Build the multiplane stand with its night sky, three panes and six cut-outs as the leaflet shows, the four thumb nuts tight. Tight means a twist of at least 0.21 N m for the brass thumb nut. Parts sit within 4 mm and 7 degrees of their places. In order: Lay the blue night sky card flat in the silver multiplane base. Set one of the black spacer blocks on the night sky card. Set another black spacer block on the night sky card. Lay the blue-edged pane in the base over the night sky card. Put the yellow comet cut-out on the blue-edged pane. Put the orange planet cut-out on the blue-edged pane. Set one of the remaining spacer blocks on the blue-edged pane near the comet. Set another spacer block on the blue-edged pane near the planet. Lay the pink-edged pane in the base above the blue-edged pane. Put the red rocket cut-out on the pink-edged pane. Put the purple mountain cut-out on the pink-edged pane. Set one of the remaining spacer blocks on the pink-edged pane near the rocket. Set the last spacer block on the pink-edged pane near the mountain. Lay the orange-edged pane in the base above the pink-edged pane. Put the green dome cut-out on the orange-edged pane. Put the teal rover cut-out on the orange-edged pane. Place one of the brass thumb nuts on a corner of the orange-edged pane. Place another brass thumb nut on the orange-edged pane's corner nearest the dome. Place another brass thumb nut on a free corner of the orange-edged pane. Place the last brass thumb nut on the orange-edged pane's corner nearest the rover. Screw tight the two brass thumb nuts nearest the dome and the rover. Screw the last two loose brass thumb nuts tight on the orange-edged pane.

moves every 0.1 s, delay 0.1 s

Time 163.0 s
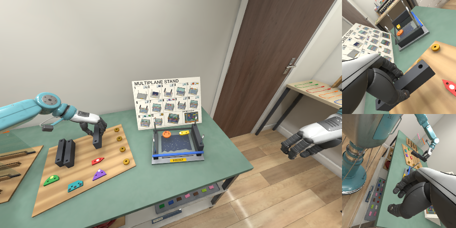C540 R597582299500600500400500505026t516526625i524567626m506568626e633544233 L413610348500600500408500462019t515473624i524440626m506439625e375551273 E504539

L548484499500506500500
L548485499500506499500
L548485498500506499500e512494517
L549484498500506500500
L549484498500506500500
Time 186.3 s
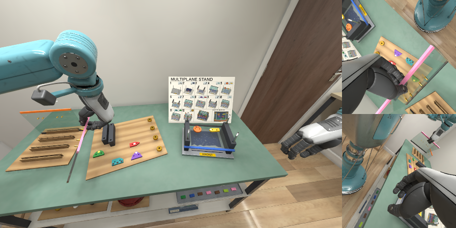C540 R597582299500600500400500505026t516526625i524567626m506568626e633544233 L435566317422562509437424481000t515462624i523447625m506448626e390527288 E504539

L520497505500515512500
L521496505500515512500
L521496506500515511500
L522496506500515511500
L523498506501515511500
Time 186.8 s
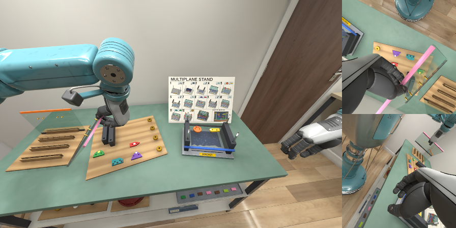C540 R597582299500600500400500505026t516526625i524567626m506568626e633544233 L446563321416545531452412497000t515462624i523447625m506448626e405523297 E504539

L525500507502515511500
L526501508503515510500
L527503508503515509500
L529505508504516509500t499480492i499506498m500509495
L530507509505516508500e529498506
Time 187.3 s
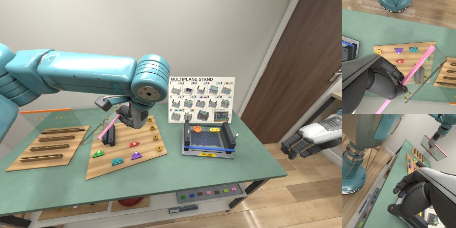C540 R597582299500600500400500505026t516526625i524567626m506568626e633544233 L460563326422528556469405504000t515463624i523447625m506448626e421522303 E504539

L531509509506516507500e528497504
L533510508507517506500
L535512508507517505500
L536512508507517505500
L537514507508517505500
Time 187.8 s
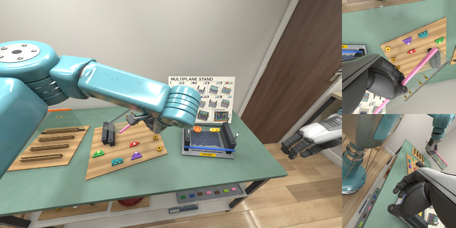C540 R597582299500600500400500505026t516526625i524567626m506568626e633544233 L479568331441511580481402500001t514462624i523447625m507447626e436522305 E504539

L538514507508517504500
L538513506508517504500
L538513506508517505500
L539513505508517505500e523518500
L540513504507517504500e517531502
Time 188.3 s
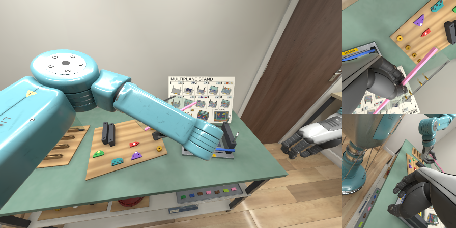C540 R597582299500600500400500505026t516526625i524567626m506568626e633544233 L501575335468495595489401490001t514462624i523447625m507447626e452526305 E504539

L541514503507517504500e516537501
L541514502508517504500e515537499
L541513501508518504500e513537497
L541513500508518504500e510536496
L541514499508517504500e512537493
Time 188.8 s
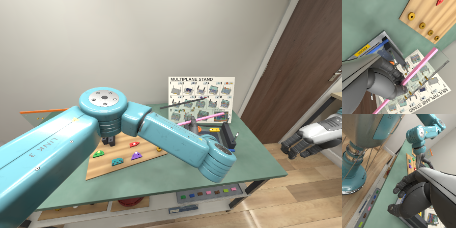C540 R597582299500600500400500505026t516526625i524567626m506568626e633544233 L524582337500481598491402481001t514462624i523447625m507447626e461544304 E504539

L540514499508516504500e510535492
L534511499507515504500e508527492
L526509499506512503500e504519494
L514505499e503511496
L504502500501502501500t501480492i499505498m498511495
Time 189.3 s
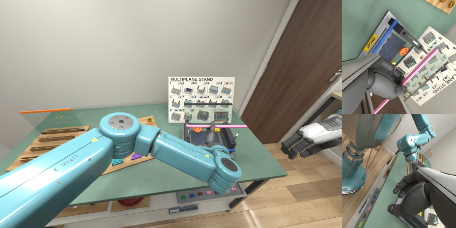C540 R597582299500600500400500505026t516526625i524567626m506568626e633544233 L544588335526470592491405471001t514462624i523447625m507447626e466560300 E504539

hold
hold
L500499500501500499500
hold
L499502500
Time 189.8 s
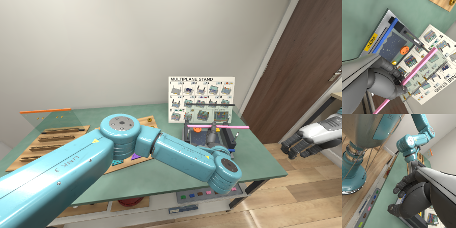C540 R597582299500600500400500505026t516526625i524567626m506568626e633544233 L544588335527470591491405471001t515462624i523447625m506447626e467561300 E504539

L499505500501500500500e499507498
L499510500501500501500e498515496
L498516500501500502500e497520495
L498517500e497520494
L498513501501500501500e497516495
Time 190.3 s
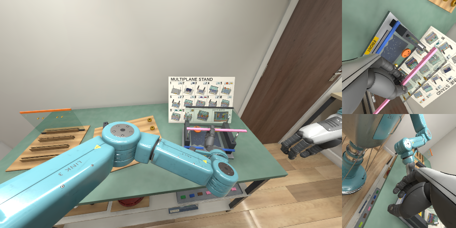C540 R597582299500600500400500505026t516526625i524567626m506568626e633544233 L543594335528470591493405471001t515462624i523447625m506447626e466566299 E504539

L499507500e498510497
L500503499501500500500
L500500500
L500499500
hold
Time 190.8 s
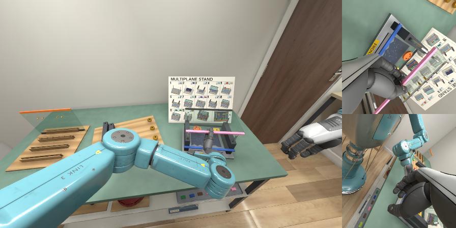C540 R597582299500600500400500505026t516526625i524567626m506568626e633544233 L543596335528469591494405470001t515462624i523447625m506447626e465571297 E504539

L500501500
L500503500501501501500e498505498
L500504499e497508497
L500503500e497509497
L500503500e498509497
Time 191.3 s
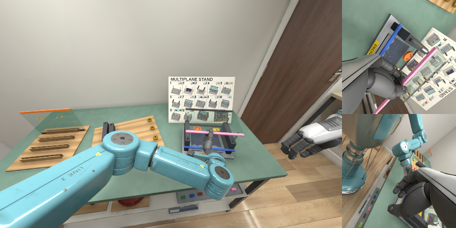C540 R597582299500600500400500505026t516526625i524567626m506568626e633544233 L543598335529470591494405470001t515462624i523447625m506447626e464573296 E504539

L500502501e497508497
L499502501e497508497
L499501500e497507496
L499501499e498507496
L500500498e498507497
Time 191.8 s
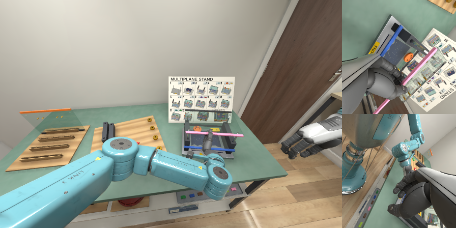C540 R597582299500600500400500505026t516526625i524567626m506568626e633544233 L543599336529470591495405470001t515462624i523447625m506447626e463577295 E504539

L501501499e499508497
L502501500e500508495
Le500507495
L501500500
L499501501e497506497
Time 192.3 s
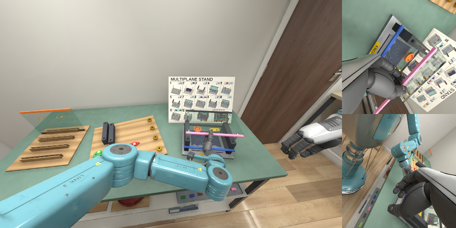C540 R597582299500600500400500505026t516526625i524567626m506568626e633544233 L543600335529470591495405470001t515462624i523447625m506447626e463581292 E504539

Le497508496
L499502500
L500502499e499508495
L500504499e498510493
L500505500e499509493
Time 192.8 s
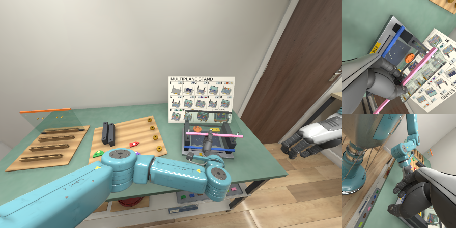C540 R597582299500600500400500505026t516526625i524567626m506568626e633544233 L543601335529470591495405470001t515462624i523447625m506447626e462584290 E504539

L500503500e499506495
hold
hold
hold
L500505500497500501500
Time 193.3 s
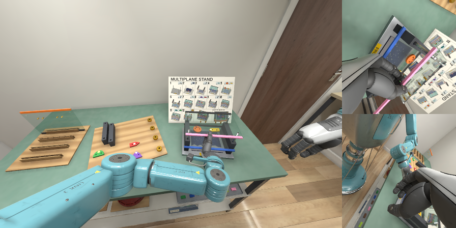C540 R597582299500600500400500505026t516526625i524567626m506568626e633544233 L543602335529469591495405470001t515462624i523447625m506447626e462587288 E504539

L500511499493500502500
L500515499490500503500
L500515499489500503500
L500513499488499503500t500479491i499505498m499510495
L500509499488499504500
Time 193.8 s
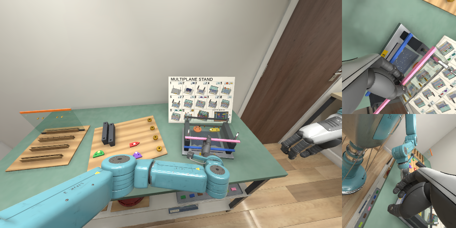C540 R597582299500600500400500505026t516526625i524567626m506568626e633544233 L543609335530486594499401485000t515462624i523446625m506447626e462588288 E504539

L500506499488500504500
L500504499488500503500e503491505
L500503499489500503500e504487508
L500503499489499503500
L500503499490499503500e504492505
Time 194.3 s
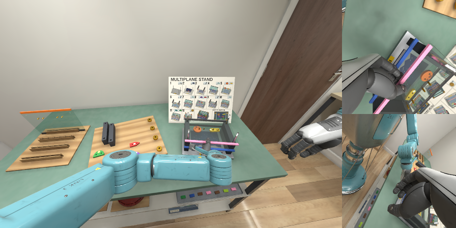C540 R597582299500600500400500505026t516526625i524567626m506568626e633544233 L543614335529509595506400507000t514460624i524445625m505446626e464585289 E504539

L500502499493500502500t500482493i499507497m500511494
L500501499496500501500
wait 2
Lt500486495i499505499m500508496
Lt500495499i500502500m500503499
Lt500501500i500499500m500499500
